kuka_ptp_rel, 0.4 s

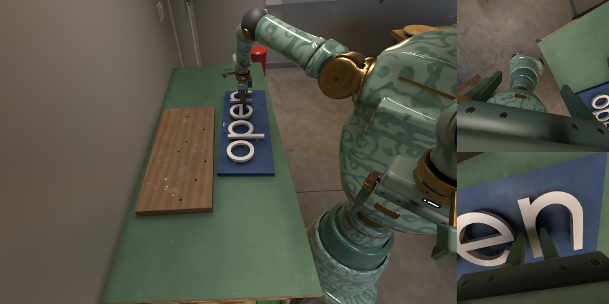R joints 19 107 -131 74 27 46 86, -117 -713 52, -2 -1 -100, -78 -63 2, 27. L joints 125 11 -95 104 -93 102 -122, 348 -17 333, 0 0 -100, 0 -100 0, 110. Torso joints 380. Base. Camera 635 -99 698, -49 -49 -73, -66 75 -6

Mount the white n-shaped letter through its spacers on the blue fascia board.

R: PTP_REL {A1 -3.10, A2 4.61, A3 1.56, A4 0.53, A5 -3.91, A6 4.79, A7 -0.28}
